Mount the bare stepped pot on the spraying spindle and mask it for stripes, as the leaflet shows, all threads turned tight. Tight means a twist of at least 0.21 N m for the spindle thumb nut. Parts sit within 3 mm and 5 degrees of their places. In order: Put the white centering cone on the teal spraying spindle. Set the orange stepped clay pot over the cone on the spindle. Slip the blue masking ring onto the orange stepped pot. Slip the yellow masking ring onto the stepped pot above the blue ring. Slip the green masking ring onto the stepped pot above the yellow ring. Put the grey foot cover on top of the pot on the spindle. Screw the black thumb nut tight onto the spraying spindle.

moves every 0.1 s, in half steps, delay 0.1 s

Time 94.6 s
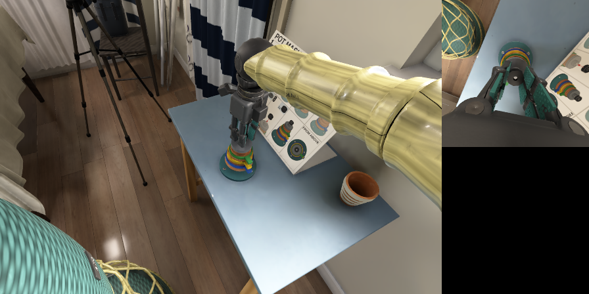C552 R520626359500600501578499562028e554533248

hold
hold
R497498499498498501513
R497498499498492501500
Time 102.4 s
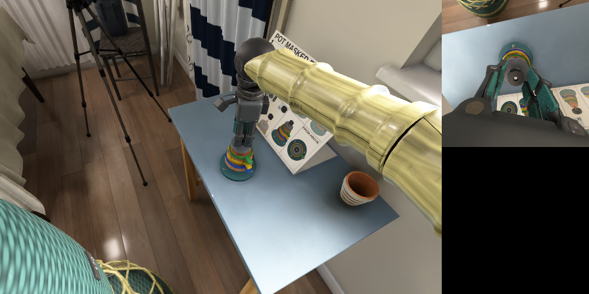C552 R520626359500600500492500600041e562546248

R500500500500394500500
R498500501500394500500e516538501
R498500501501398502500
R500502500501400502500
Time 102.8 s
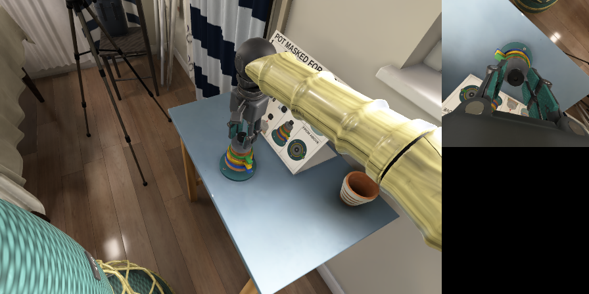C552 R520626359500600500416500554041e566556248

R500500500500400500500
R498500501500398500500e512534501
R500500500501398502500
R500502500501400502500
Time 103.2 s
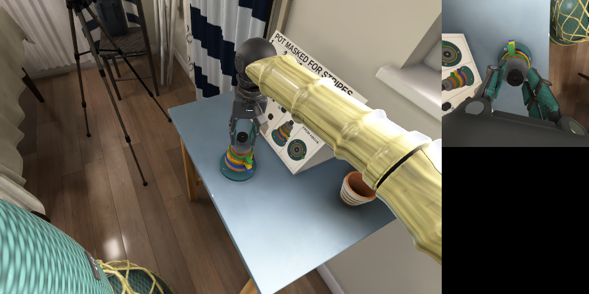C552 R520626359500600500401500490041e568561249

R500500500502400499500
R498500501500400500500e508528503
R500500500501398502500
R500500500501398502500
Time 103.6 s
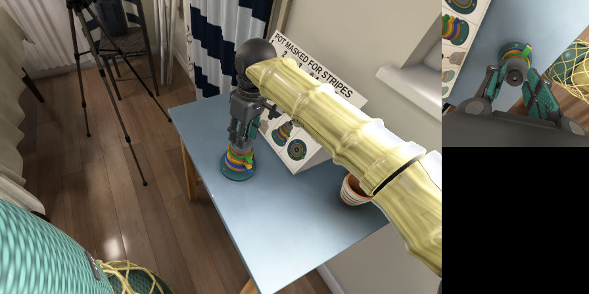C552 R520626359500600500444500417041e570569249

R498500501500400500500
R498500501500400500500e503524507
R500500500500400500500
R500500500500400500500
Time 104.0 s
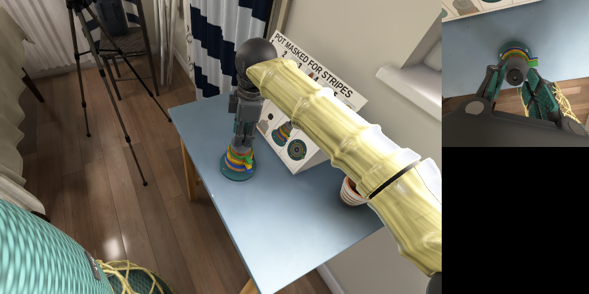C552 R520627359500600500518500402041e571574249

R498500501500404500500e504524505
R498502501500416500500
R500500500501438502477
R500498500500468500500
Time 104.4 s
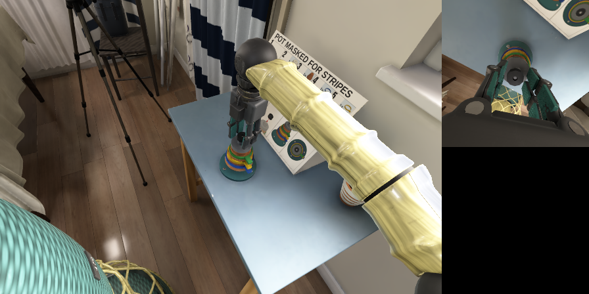C552 R520627359500600500572500430041e572577250

hold
hold
hold
hold
